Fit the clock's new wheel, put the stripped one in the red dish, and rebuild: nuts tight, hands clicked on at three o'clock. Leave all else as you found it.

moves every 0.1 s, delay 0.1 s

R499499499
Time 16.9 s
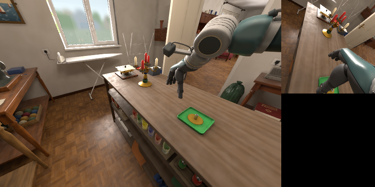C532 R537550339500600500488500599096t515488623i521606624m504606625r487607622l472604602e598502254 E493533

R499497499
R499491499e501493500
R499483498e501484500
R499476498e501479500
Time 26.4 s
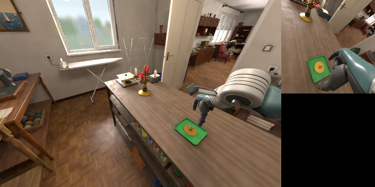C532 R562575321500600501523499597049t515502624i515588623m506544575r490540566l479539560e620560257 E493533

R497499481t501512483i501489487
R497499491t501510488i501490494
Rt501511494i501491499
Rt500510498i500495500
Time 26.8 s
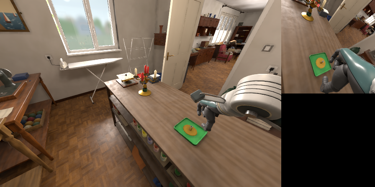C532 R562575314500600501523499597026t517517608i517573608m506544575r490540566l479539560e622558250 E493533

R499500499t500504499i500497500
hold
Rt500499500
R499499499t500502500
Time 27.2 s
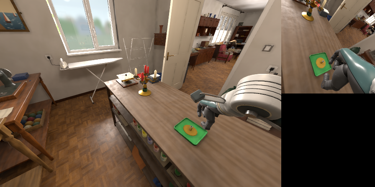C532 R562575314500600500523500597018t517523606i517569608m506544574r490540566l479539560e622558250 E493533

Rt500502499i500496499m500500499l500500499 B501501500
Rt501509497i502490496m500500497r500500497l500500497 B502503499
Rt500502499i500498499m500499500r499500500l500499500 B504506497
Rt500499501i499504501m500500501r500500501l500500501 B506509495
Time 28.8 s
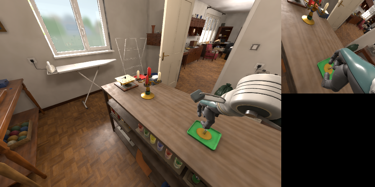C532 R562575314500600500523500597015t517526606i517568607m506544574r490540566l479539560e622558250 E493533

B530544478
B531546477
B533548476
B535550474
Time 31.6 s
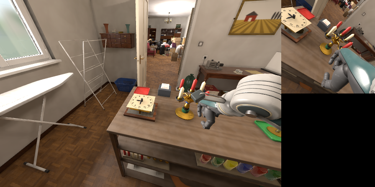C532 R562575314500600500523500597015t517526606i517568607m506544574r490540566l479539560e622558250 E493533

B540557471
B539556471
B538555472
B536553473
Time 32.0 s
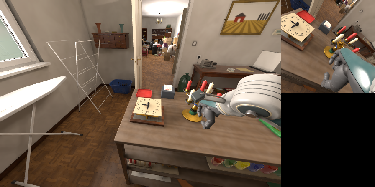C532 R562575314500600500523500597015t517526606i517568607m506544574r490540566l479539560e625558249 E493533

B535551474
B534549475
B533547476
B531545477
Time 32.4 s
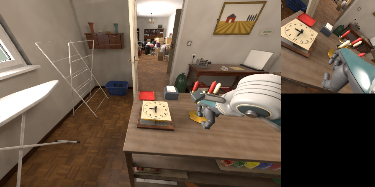C532 R562575314500600500523500597015t517526606i517568607m506544574r490540566l479539560e622558250 E493533

B530543478
B528540479
B526538480
B524536482
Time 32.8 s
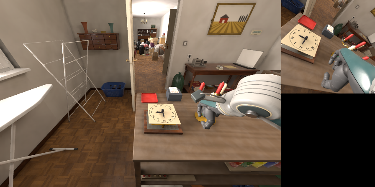C532 R562575314500600500523500597015t517526606i517568607m506544574r490540566l479539560e624558249 E493533

B523534483
B521531485
B519528486
B517525487
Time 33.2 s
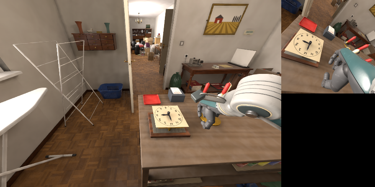C532 R562575314500600500523500597015t517526606i517568607m506544574r490540566l479539560e624558249 E493533

B515522488
B513520490
B511517492
B510514493
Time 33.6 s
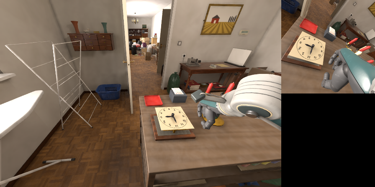C532 R562575314500600500523500597015t517526606i517568607m506544574r490540566l479539560e623558249 E493533

B508511494
B505508496
B503505498
hold
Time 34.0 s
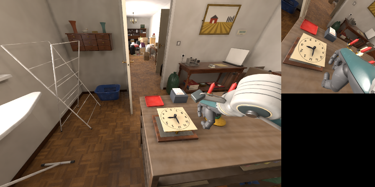C532 R562575314500600500523500597015t517526606i517568607m506544574r490540566l479539560e622558249 E493533

hold
hold
E494508
E478530
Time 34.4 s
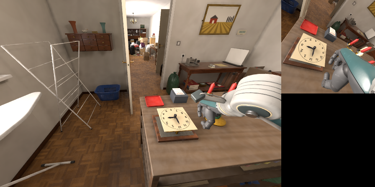C532 R562575314500600500523500597015t517526606i517568607m506544574r490540566l479539560e622558250 E493533

E460556
E450569
E457560
hold
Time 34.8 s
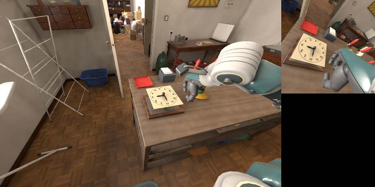C546 R545569327500600500505500600015t517526606i517568607m506544574r490540566l479539560e616552274 E482547

hold
hold
hold
hold
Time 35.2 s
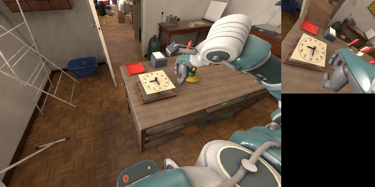C550 R541568330500600500501500600015t517526606i517568607m506544574r490540566l479539560e614551280 E480550

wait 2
R498501502500513500500
R496503504500525500500
R495503505500524500500
R496502504500518499500
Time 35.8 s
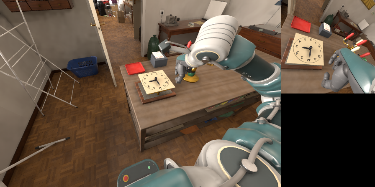C550 R540569331499600500526500597015t517526606i517568607m506544574r490540566l479539560e608555291 E480550

R498501501500514499500
R498501500501513500500
R498501501500513500500e499475499
R497502502500514500500e498469499
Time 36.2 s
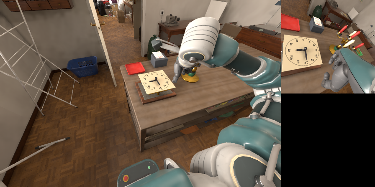C550 R539570332500600501542499591015t517526606i517568607m506544574r490540566l479539560e606550294 E480550

R497502503500516500500e496467500
R497502503500517500500e494470502
R498502503499518500500e489474505
R497503504499524500500e484468508
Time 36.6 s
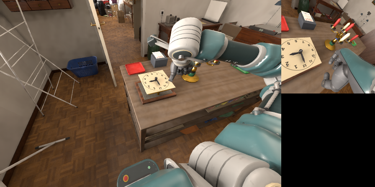C550 R539571334500600501562500578015t517526606i517568607m506544574r490540566l479539560e603537295 E480550

R496504505500530499500e478464511
R496504506500532499500e475466511
R496504506500532500500e475472510
R496503506500532500500e476478510
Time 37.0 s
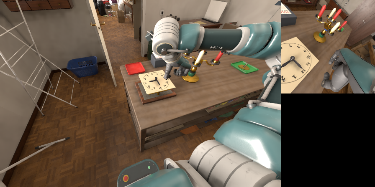C550 R537573337500600500592500540015t517526606i517568607m506544574r490540566l479539560e592520301 E480550

R496504506500532500500e476483511
R496504506500532500500e478488511
R496504506500533500500e480492511
R496504506500533500500e481495510
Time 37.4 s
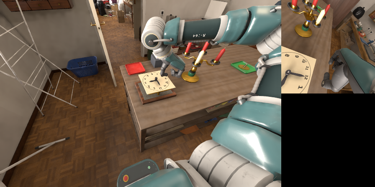C550 R536575340500600500600500493015t517526606i517568607m506544574r490540566l479539560e582514306 E480550

R495504506500532500500e484498510
R495504505500532500500e487501509
R496504506500532500500
R496504506500532500500
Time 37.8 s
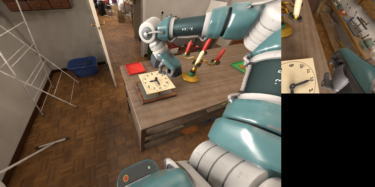C550 R535576343500600500588500453015t517526606i517568607m506544574r490540566l479539560e577513309 E480550

R496504506500532500500
R496504506500532500500
R496504506501532500500
R496504505501532500500e498503503
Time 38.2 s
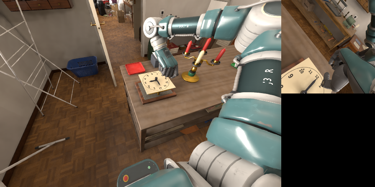C550 R533578346500600499557499418015t517526606i517568607m506544574r490540566l479539560e574515312 E480550

R496504506500532500500
R496503506500532500500
R496504506500532500500e510516503
R496504506500532500500e513518501
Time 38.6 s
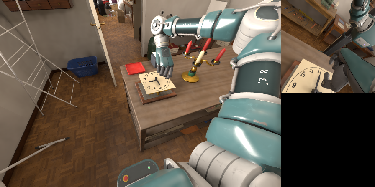C550 R532580349500600500513500401015t517526606i517568607m506544574r490540566l479539560e574517313 E480550

R496504506501532500500e515519500
R496504506501532500500e516516497
R496504505500532500500e518518496
R496504505500532500500
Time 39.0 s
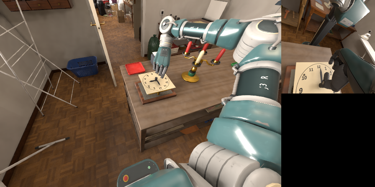C550 R530582352500600500466500406015t517526606i517568607m506544574r490540566l479539560e580524312 E480550

R496504506500532500500e519515492
R496503506501532500500e519514491
R496504506501532500500e519510488
R496504505501533500500e520511487
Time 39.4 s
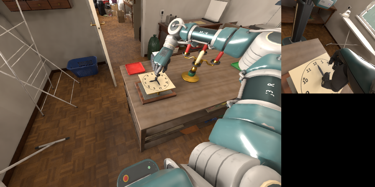C550 R528584356501600500423500436015t517526606i517568607m506544574r490540566l479539560e589531308 E480550

R495504505500531500500e519512487
R496508504500525501500
R497510503500518501500
R499507501501509500500
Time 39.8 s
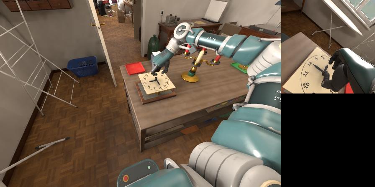C550 R527588358500600500405500469015t517526606i517568607m506544574r490540566l479539560e595535303 E480550

R499502499
R499500498500500500500
hold
hold
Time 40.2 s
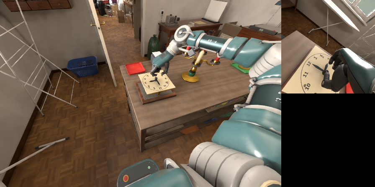C550 R527589358500600500404500471015t517526606i517568607m506544574r490540566l479539560e596535303 E480550

R497509499501500500500
R494519499501501500500
R495522499
R497518499
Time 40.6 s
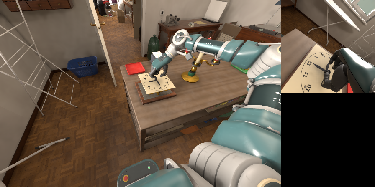C550 R525595359500600500404500472015t517526606i517568607m506544574r490540566l479539560e595537304 E480550

R499515499
R499514498
R499509499
hold
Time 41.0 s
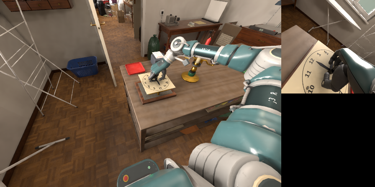C550 R525601359500600500404500472015t517526606i517568607m506544574r490540566l479539560e595539305 E480550

hold
Rt500503500i500498500
Rt501505500i501495500
hold
Ri500495500
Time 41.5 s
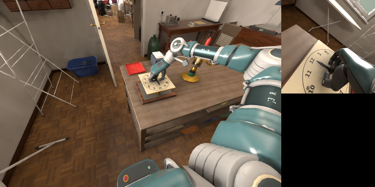C550 R525601359500600500404500472010t517529606i518565608m506544574r490540566l479539560e595539305 E480550

Ri500495500
Rt500501500i500495500
Rt500502500i501495500
Rt500503500i501495500
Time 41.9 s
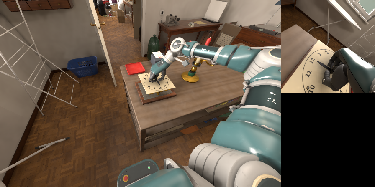C550 R525601359500600500404500472004t518532606i518559608m506544574r490540566l479539560e595539305 E480550

Rt500504500i501495500
Rt500504500i500495500
Rt500503500i500495500
Rt500503500i500501500
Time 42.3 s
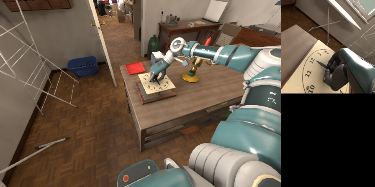C550 R525601359500600500404500472000t518535607i519554608m506544574r490540566l479539560e595539305 E480550

R500499498t501509494i502490493m500500499r500500498l500500499
Rt503519486i505481484m500500497r500500497l500500497
Rt504526479i505474477
Rt504524482m500500497r500500497l501500497
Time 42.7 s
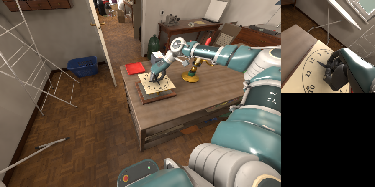C550 R525601359500600500404500472000t518539604i520553607m506544572r490540564l479539558e595539304 E480550

Rt504523484i505477482m500500497r500500497
Rt504520486i505479484m500500497r500500497l501501498
Rt503518488i504481486m500500497r500500497l500500498
Rt503516490i504483488m500500497l500500498
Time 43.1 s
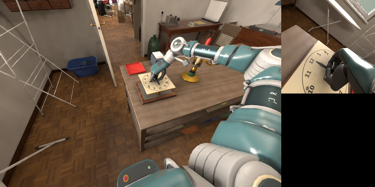C550 R525600359500600500404500472000t518539605i519552607m506544568r491540560l479540555e595539305 E480550

Rt502513492i503485490r499501498l500501498
Rt502510494i503488492r499502499l500501499
R500500499t501507496i502490494m500500501r500502500
R500499499t501504497i501493496r500501501l500500501
R500498499t501501499i501496498m500500502r500500502l500499502
R500497499t501500500i501497499m500500503r500499503l500499503
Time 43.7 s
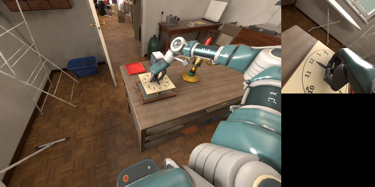C550 R525600359500600500404500472000t518538605i519552607m507544567r490542559l478541554e595538305 E480550

Rm500500503
R500496499r500500502l501500502
Rm500500502
R501495499r500500501
hold
R500494499
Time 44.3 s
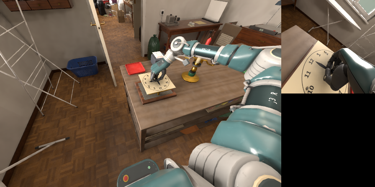C550 R525600358500600500404500472000t518538606i520552608m507544571r490541563l479540557e596538304 E480550

hold
R500494498
R500498499
R499498499t501504499i500496498
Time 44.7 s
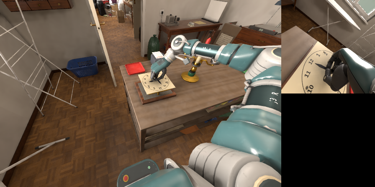C550 R525598359500600500404500472000t518537606i520551608m507544571r490541563l479540557e595538304 E480550

R499497498
hold
R500498499
R499498499
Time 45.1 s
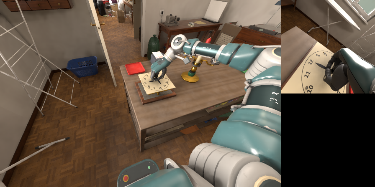C550 R525598359500600500404500472000t517537606i519552608m507544571r490541563l479540557e595538304 E480550

R499497499
hold
R499497499
hold
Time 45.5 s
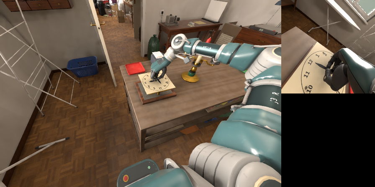C550 R525597359500600500404500472000t517537606i519552608m507544571r490541563l479540557e595538304 E480550

R499497498
R500497498
R500496498
R500495499
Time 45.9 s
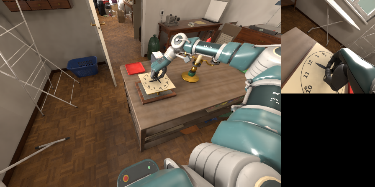C550 R525596359500600500404500472000t517537606i519552608m507544571r490541563l479540557e595537304 E480550

R499492499
R499491499
R499494498
hold
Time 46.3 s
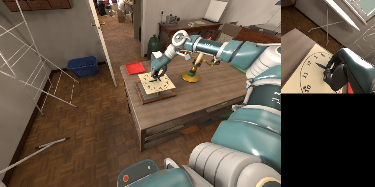C550 R525593359500600500404500472000t517537606i519552608m507544571r490541563l479540557e595537304 E480550

hold
hold
R505497504500487500500
R511496508500474500500
R514497512500468500500
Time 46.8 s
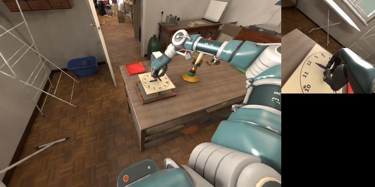C550 R526593359500600500406500465000t517537606i519552608m507544571r490541563l479540557e594537305 E480550

R516499513500468499500e471498522
R517499512500468499500e469496521
R517499512500468499500
R517500512500468499500
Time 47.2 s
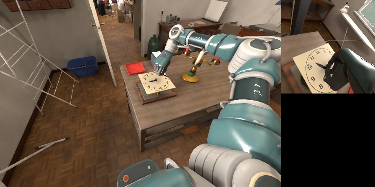C550 R533592365500600500432500427000t517537606i519552608m507544571r490541563l479540557e583535314 E480550

R517501513500468500500
R517501513501468500500
R516502513501468499500m500500499e468497513
R516503512500468499500e464488511
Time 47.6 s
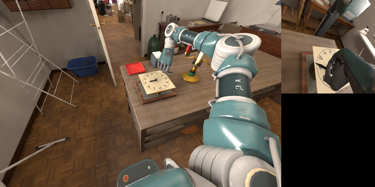C550 R541592371499600500478500403000t517537606i519552608m507544571r490541563l479540557e568536321 E480550

R516503512501468499500i501495497e466486510
R517503512501468499500e474493506
R518504512501467499500
R518505513500467499500
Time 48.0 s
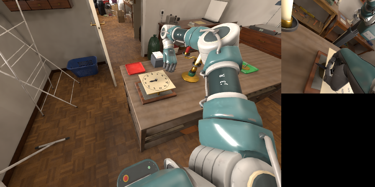C550 R549594377499600500524500403000t517537606i519551608m507544570r490541563l479540557e558532324 E480550

R516505512500468499500e497505502
R515507511501468500500e506505501
R514509510501468500500e512504497
R512510509501468500500
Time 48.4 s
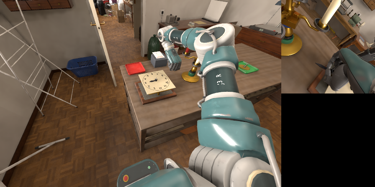C550 R556597383500600500566500425000t517537606i519551608m507544570r490541563l479540557e560533324 E480550

R510512508501468500500e515503497
R509515506501468499500e519505495
R508518505500468499500e522510494
R507519504500468500500e524512493
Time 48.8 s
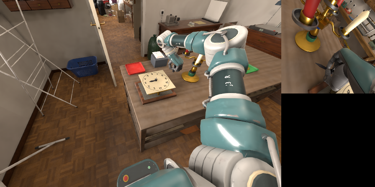C550 R560602386500600500590500457000t517537606i519551608m507544570r490541563l479540557e566533322 E480550

R506519504501469500500e526513491
R505519504501469500500e527518490
R505519504501468500500e527516488
R505521502501468500500e525514488
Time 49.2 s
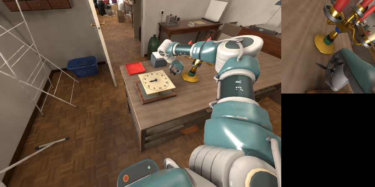C550 R563611389500600500600500503000t517537606i519551608m507544570r490541563l479540557e577539318 E480550

R502520501500471500500e522512487
R500518499500482500500e514514492
R500515499501493500500
R499512499
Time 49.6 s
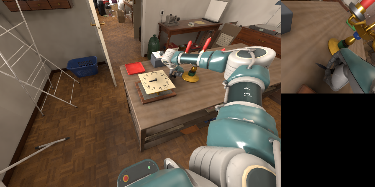C550 R564619390500600500591500541000t517537606i519551608m507544570r490541563l479540557e585544314 E480550

R499509499
R499507499
R500506499
R500504499
